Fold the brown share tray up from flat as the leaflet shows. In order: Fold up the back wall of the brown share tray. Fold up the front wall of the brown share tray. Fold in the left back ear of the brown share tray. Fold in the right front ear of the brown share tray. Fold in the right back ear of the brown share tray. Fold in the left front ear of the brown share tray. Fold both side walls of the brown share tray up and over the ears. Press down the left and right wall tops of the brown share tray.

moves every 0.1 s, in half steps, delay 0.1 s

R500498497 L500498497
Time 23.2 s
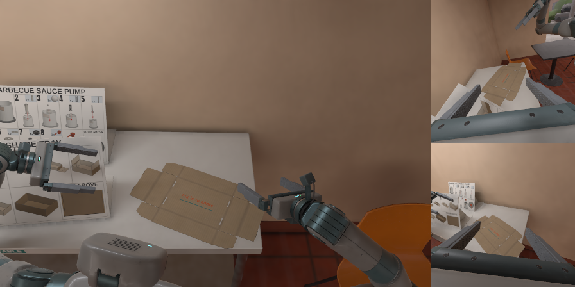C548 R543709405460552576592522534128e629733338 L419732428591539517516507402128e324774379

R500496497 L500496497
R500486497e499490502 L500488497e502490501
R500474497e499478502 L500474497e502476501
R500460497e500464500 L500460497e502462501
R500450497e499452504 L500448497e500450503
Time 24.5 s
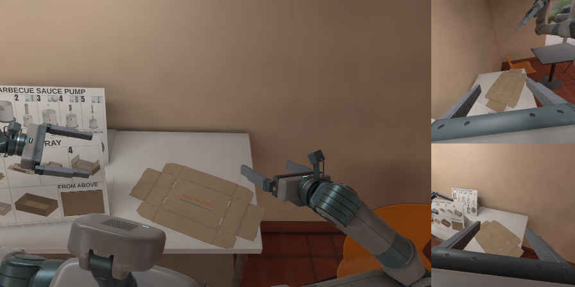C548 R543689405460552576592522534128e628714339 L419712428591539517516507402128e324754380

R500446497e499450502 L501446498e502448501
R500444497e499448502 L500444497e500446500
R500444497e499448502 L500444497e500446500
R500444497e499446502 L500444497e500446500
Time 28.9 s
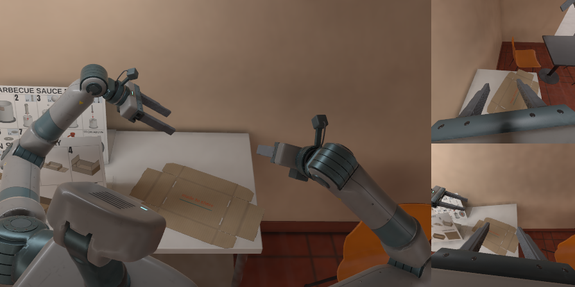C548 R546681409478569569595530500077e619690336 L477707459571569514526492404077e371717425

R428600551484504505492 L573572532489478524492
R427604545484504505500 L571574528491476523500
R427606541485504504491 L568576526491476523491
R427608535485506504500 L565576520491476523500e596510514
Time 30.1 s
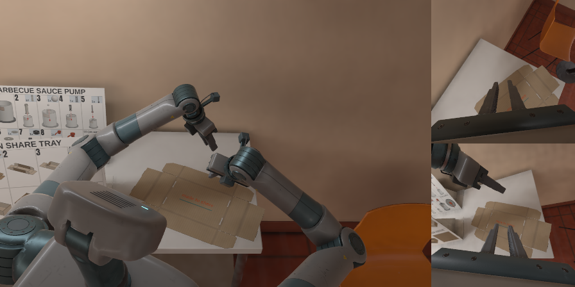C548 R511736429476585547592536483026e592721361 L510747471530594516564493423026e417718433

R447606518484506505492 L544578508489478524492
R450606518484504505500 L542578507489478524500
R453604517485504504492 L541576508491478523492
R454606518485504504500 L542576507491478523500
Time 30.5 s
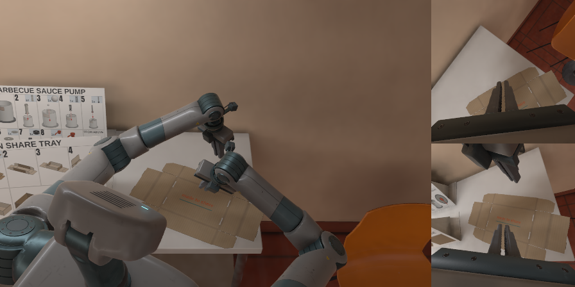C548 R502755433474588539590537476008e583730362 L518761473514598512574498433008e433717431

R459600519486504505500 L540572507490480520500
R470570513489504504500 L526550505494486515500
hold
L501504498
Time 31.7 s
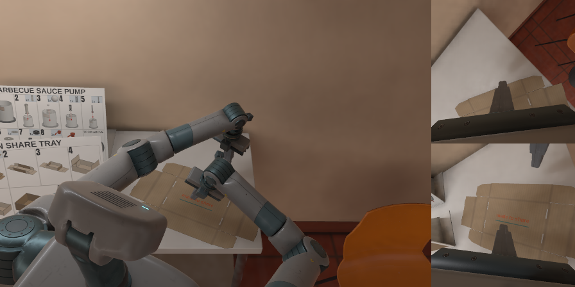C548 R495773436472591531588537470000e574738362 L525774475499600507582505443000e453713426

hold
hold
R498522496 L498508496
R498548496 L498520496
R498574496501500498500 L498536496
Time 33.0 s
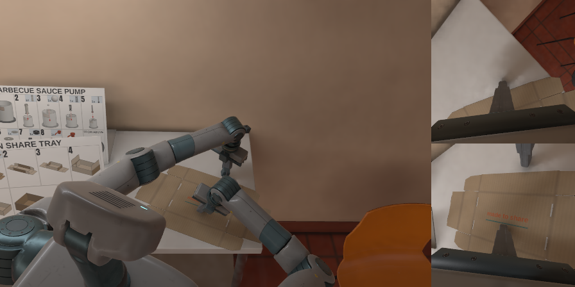C548 R503790433472591532588537470000e578745353 L525790475499600507582505443000e455718423

hold
hold
hold
hold
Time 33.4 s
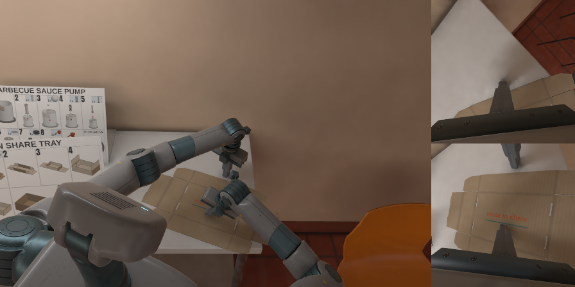C548 R508790430472591532588537470000e583744348 L525791474499600507582505443000e455719422

R500510497 L490500490500498500500e491514496
R500514497 L483502483500494500500
R498514499 L481502476
L482502477
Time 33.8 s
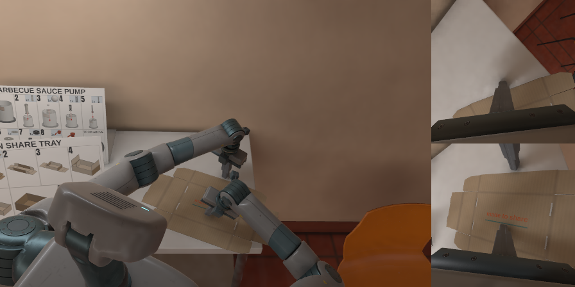C548 R508790430472591532588537470000e583745348 L524791473499600507583505445000e454721422

R500514497 L487502483
Re500498503
hold
hold
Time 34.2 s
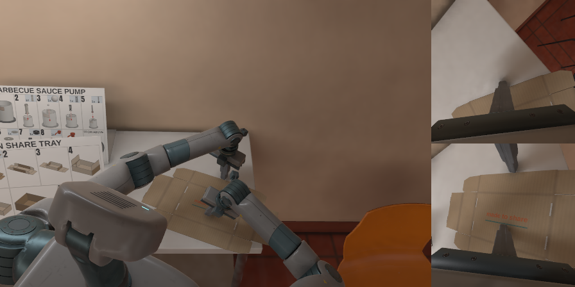C548 R508790430472591532588537470000e584744348 L523791472500600508584505446000e450723422

hold
L494494488
L494486488
L494476488494502501500
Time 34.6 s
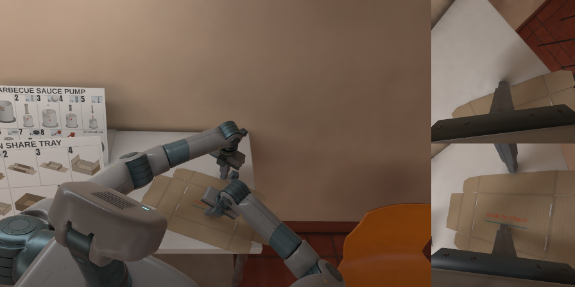C548 R508790430472591532588537470000e584744348 L523791471499600508584505446000e449724423

L494470488492502497500
L494468485488500493500
L491466481484498488500
L488466476477494483500
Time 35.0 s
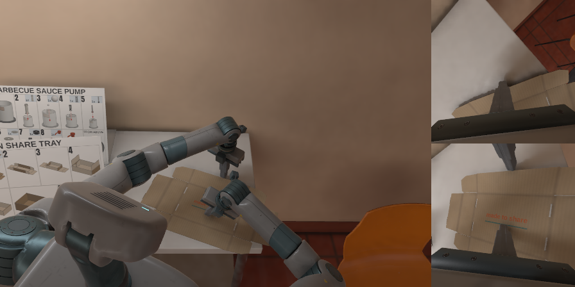C548 R508790430472591532588537471000e584744348 L522786471502600505584501446000e448723424

L487466470475492479500
L485470464477488478500
L484474458479486477500
L481478451482484477500
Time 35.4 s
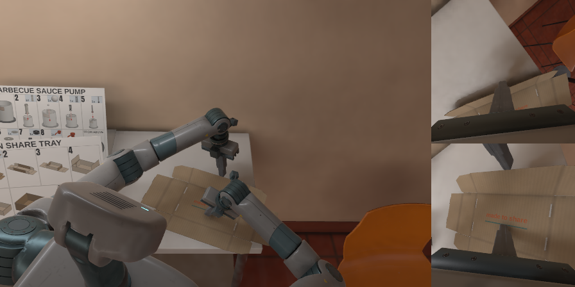C548 R508790430472591532588537471000e584744348 L521780467515599494586484452000e441724425

L478486446483484475500
L476494442483482480500e442560477
L477500441482482484500
L478508442480484490500
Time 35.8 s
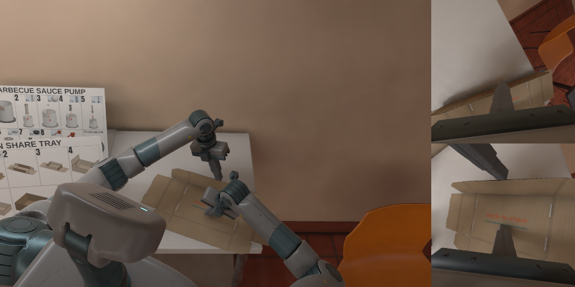C548 R508790430472591532588537471000e584744348 L517778458529595487587468463000e429733424

L478516442479488495500
L480524446478492496500
L483530453478496499500
L486542462482498501500
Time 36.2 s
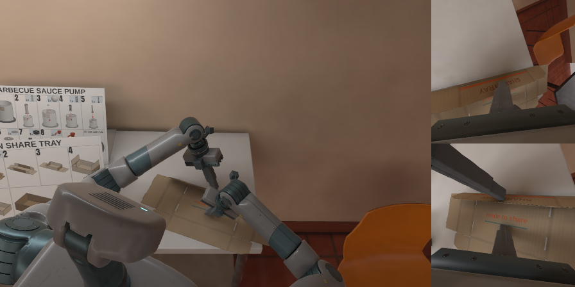C548 R508790430472591532588537471000e584744348 L514781449534592479588461473000e422741419

L490552473485500504500
L491546481
L494540485
hold
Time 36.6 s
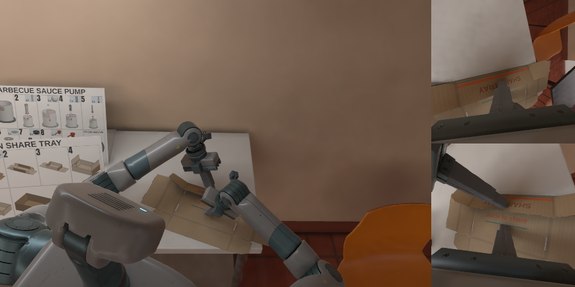C548 R508790430473591532588537471000e584744348 L513785446535590472588459477000e422743417

hold
hold
hold
R494486488495502496500
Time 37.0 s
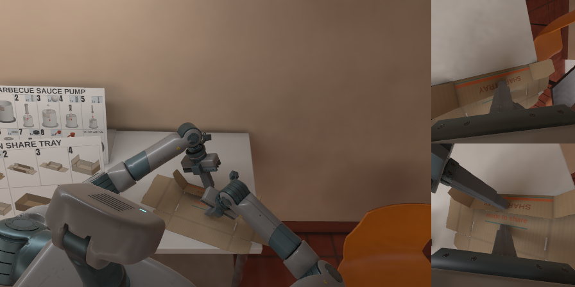C548 R508790430473591532588537471000e584744348 L513786445534589471588459477000e422744417

R489464474490504493500
R478460446480510487500
R469468425473514483500
R462486407468516479500
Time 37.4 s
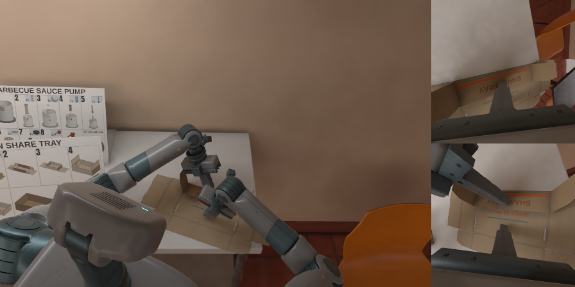C548 R506786425478594526588531465000e583742351 L513788445533590471588459477000e422744417

R460494403467516478500e455486551
R461496401467516478500e462468559
R463500405465516477500e466454567
R469514420465516479500e468456561
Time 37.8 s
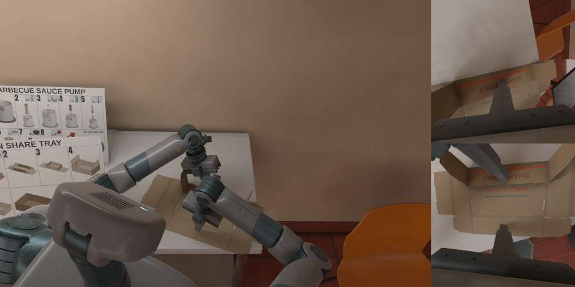C548 R499785409491599510587513453000e576740359 L513788445533590471588459477000e422744417

R477530441469514482500e468464551
R487536463480510487500e481476533 L498508499
R496534485e493482520
R503522500e503482512
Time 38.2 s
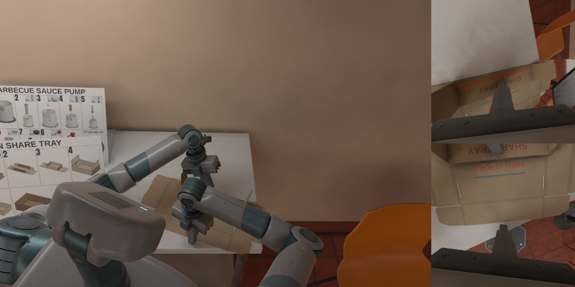C548 R495789400501600495584496445000e571734368 L513788445534590471588459477000e422744417

R506510512e506476512
R507502518499500502500
R507502518
R506502515
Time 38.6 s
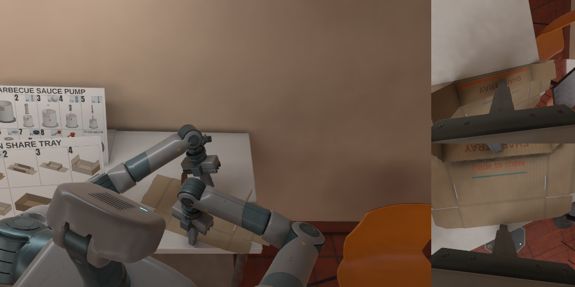C548 R496791401501600493584495446000e571731370 L513788445533590471588459477000e422744417

hold
hold
hold
hold
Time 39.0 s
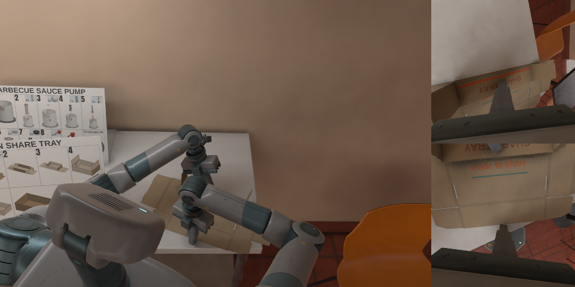C548 R496791401501600492584495446000e571730370 L513788445534590472588459477000e422744417

R504494508
R504486505
R502478507506502499500
R502470507509500502500
R504466511512500507500
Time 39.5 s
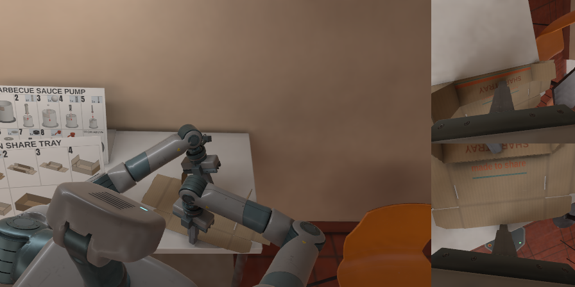C548 R496790402501600492584495445000e572730371 L513788445534590472588459477000e422744417

R506464515518496513500
R509464522523494517500
R511464526525492521500
R513468532523488522500
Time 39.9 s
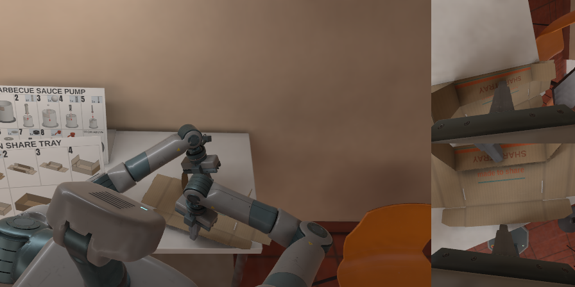C548 R497784403495600500585504447000e577728369 L513788445534590472588459477000e422744417

R516470539519486524500
R518476546517484525500
R522480551517484525500
R524490555517484520500
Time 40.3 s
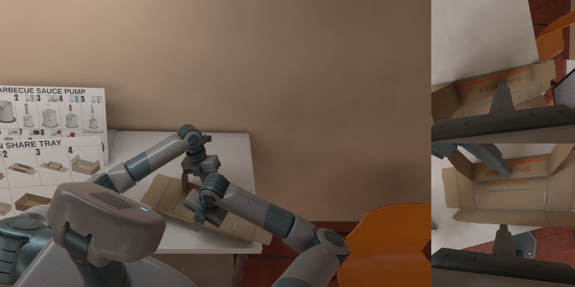C548 R499779409480597510587522455000e586727362 L513788445534590472588460477000e421744417

R524498558518484516500
R522508558520484510500
R522516558521486505500
R519522551522492504500
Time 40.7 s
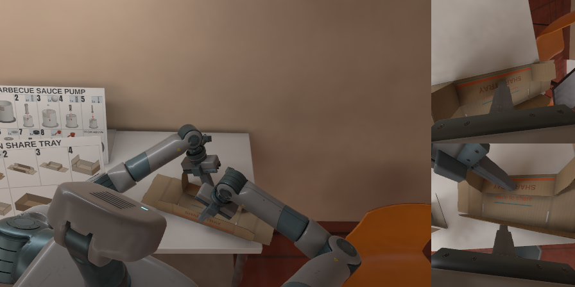C548 R503778418468593516587536467000e591727357 L513788445534590472588460477000e421744417

R515528544522496501500
R512542534518500499500
R509552524515500496500
R506544515
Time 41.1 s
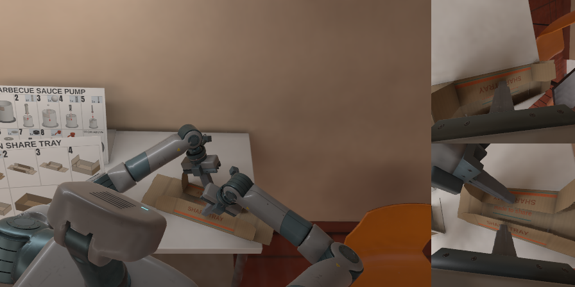C548 R505783426466590525588540475000e592730354 L513788445534590472588460477000e421744417

hold
R504536508
R504530505
hold
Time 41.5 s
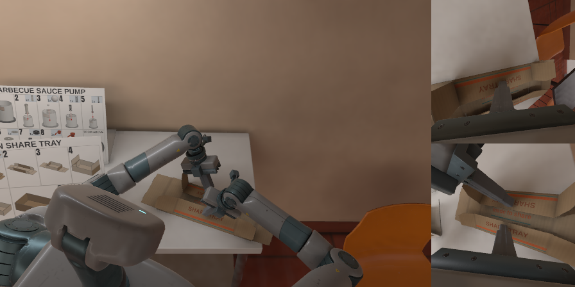C548 R506786427466589530588541477000e592732352 L513788445534590472588460476000e422744417

hold
hold
hold
hold
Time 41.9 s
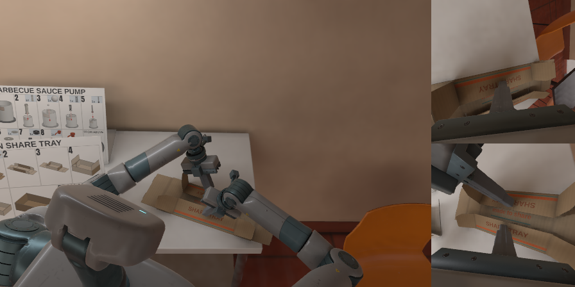C548 R506786427466589530588541478000e592732352 L513788445534590472588460477000e422744417

hold
L501464508
L500424520500500503500
L483400540506502509500
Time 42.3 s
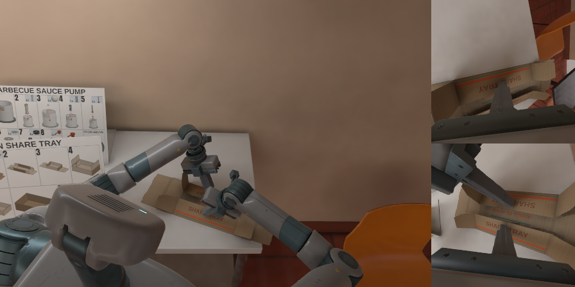C548 R506786427466589530588541477000e592732352 L513787445533590472589460477000e422744417

L460408560514502518500e487406565
Re496498505 L438440576518504523500e474398565
L425468588520504527500
L418488594520504527500
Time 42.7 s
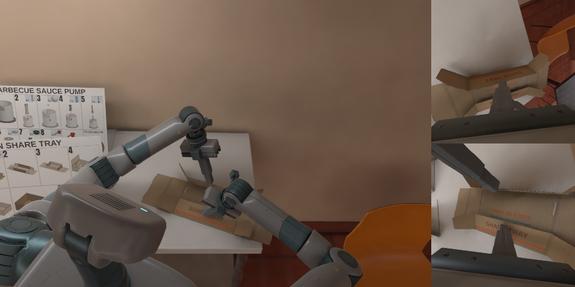C548 R506787428466589530588541477000e592732352 L508772454525594477591469473000e421731426

L420498595520504527500
L427518588520504527500
L440542575521504525500
L459574549516502519500
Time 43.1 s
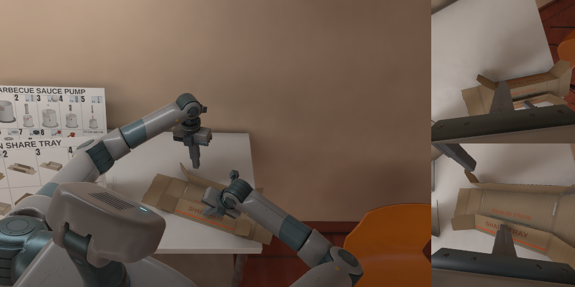C548 R506787428467589530588541477000e592731352 L495772470510599487594487469000e418720432

L472594521
L450582490501500498500
L420550463498500489500
L415518437498498479500
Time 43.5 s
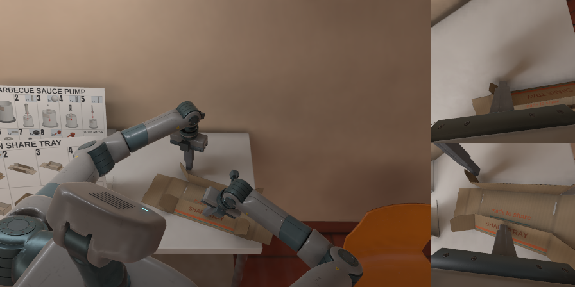C548 R506787428466589530588541477000e592731352 L488785475502600493594496467000e417723431

L440502413500498473500
L487496403504498468500e394558451
L527494403507500468500
L559498420508500469500
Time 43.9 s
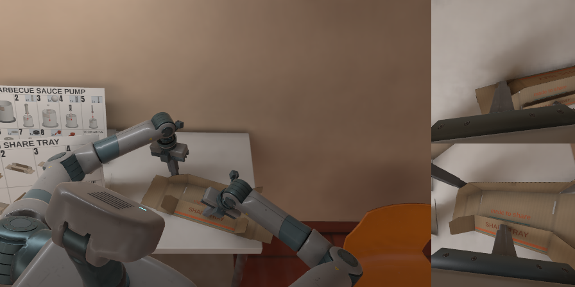C548 R506787428467589530588540477000e592731352 L477787463516599494593483468000e394732425

L576500444510498473500
L580506472508498479500
L575508493506500485500
L561508508503500492500
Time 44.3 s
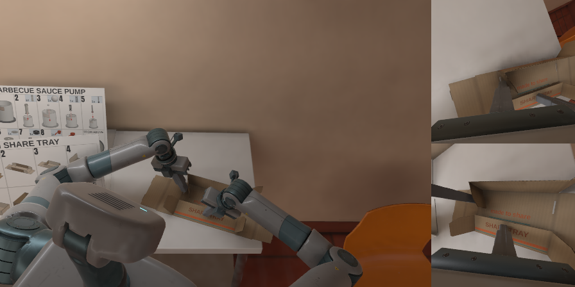C548 R506787428467590530588540477000e592731352 L488788453532595500590470467000e390740419

L536506512
L481502499
L427492484
L411456479
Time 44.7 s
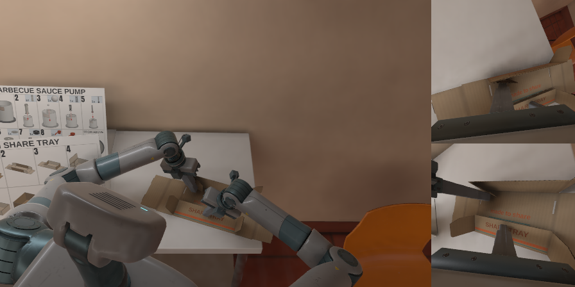C548 R506788428467590530588541477000e592731352 L495789454535594501589468467000e395741419

L430416480
L479394475495502496500
L520402463491502498500
L550446452490502497500
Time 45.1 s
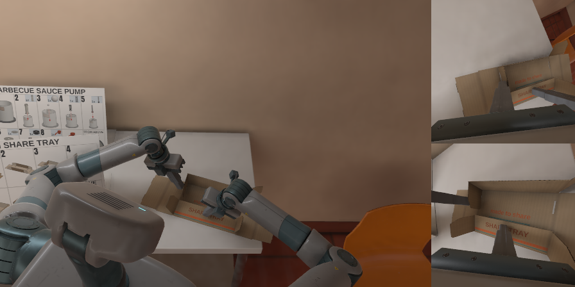C548 R506788428467590530589540477000e592731352 L482778451535593502588467467000e383737418

L561494451491502498500
L553542459
L540568473494502498500
L524584485
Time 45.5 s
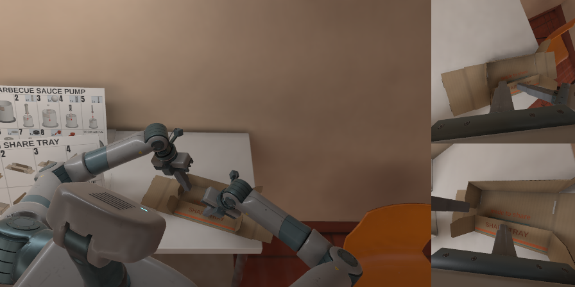C548 R506788428467590530588541477000e592731352 L491774443536593496588464468000e390738420

R499502494 L513586492494500498500
R497464488 L505572496
R496424475497500498500 L501548498
R513404455492500491500 L500524497
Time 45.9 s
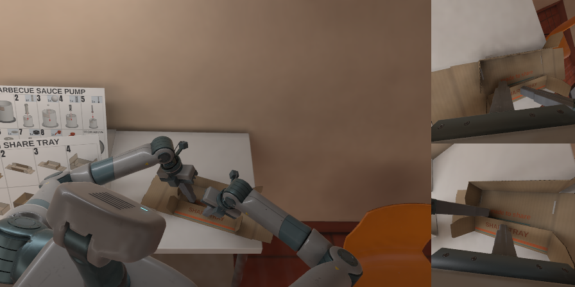C548 R506787428467590529588540477000e592731352 L494788441537593493587463469000e392743416

R534410433483502483500
R559440417477502478500
R572468406475502474500e534446498
R578488401475502474500
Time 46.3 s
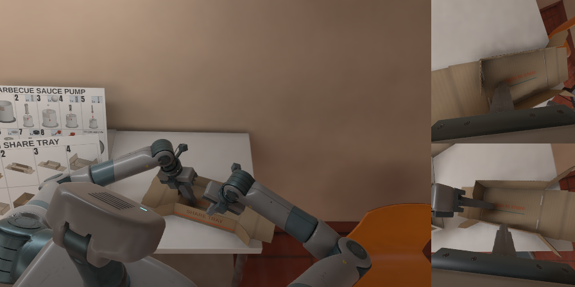C548 R510772419474594523591532473000e596722355 L495790441538592494587462469000e392744415

R578498401473502473500
R573518408473504473500
R562542419473504475500
R542576444480502483500
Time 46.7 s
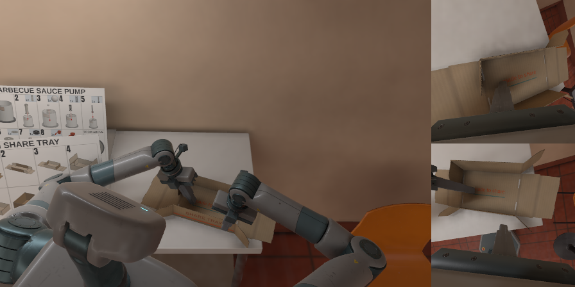C548 R523772403489599510594514469000e602716352 L495790441538592494587462469000e391744415

R529596471
R549582504500500500500
R581550532510500507500
R584518562513500517500
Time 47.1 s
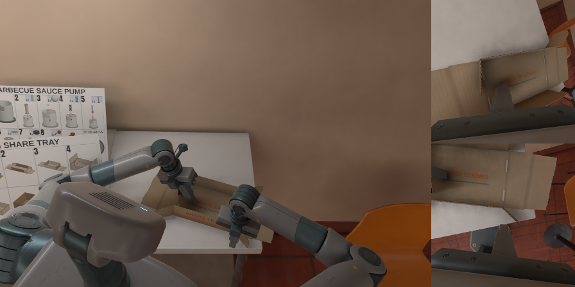C548 R530785397496600502594504467000e603721347 L495790441538592493587462469000e392744415

R558502583511500523500e526482472
R513494594507500528500
R474490593507500528500
R441494573507500525500
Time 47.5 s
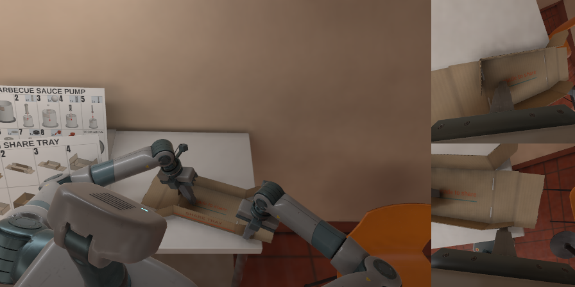C548 R541788409484598507593517467000e608719341 L495790441537593494587463469000e391744415

R424500553507500520500
R419506525508500513500
R425508504508502509500
R440508488
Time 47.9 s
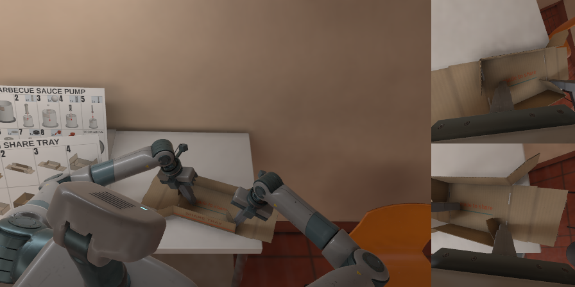C548 R531788419472595510590530469000e603722346 L495790441537593494587463469000e392744415

R464504485
R518502499502500501500
R569494514
R589456518
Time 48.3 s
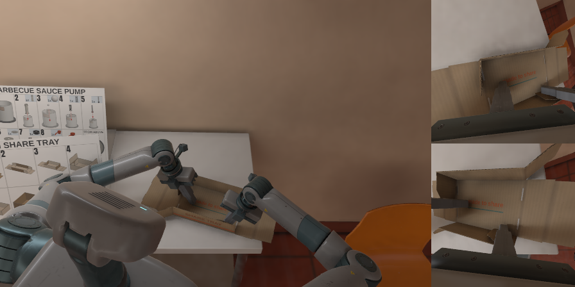C548 R524789418470595513589532469000e601725346 L495790441538592494587462469000e392744415

R574416518500500500500
R550396530496500492500
R537404545492500487500
R520436540491498488500
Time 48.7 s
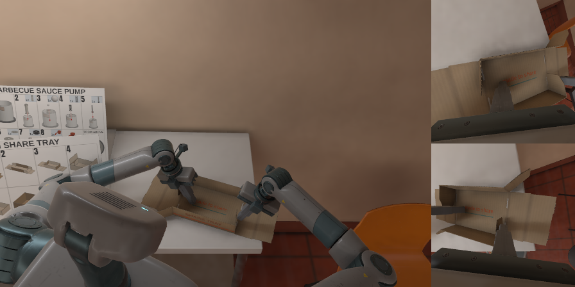C548 R537778422471595513590532469000e606718345 L495790441537593494587463469000e391744415

hold
R502490507
hold
hold
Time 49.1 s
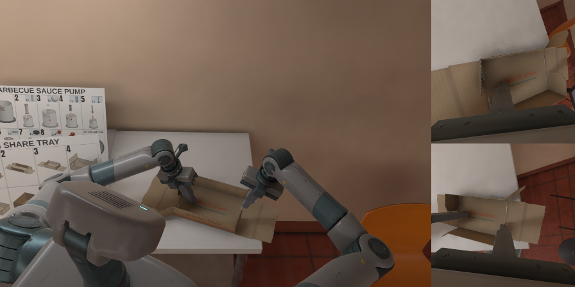C548 R540770427476597509591526468000e604712351 L495790441538592493587462469000e392744415

hold
R514500538496500492500
R527500577492500484500
R536500609488500479500
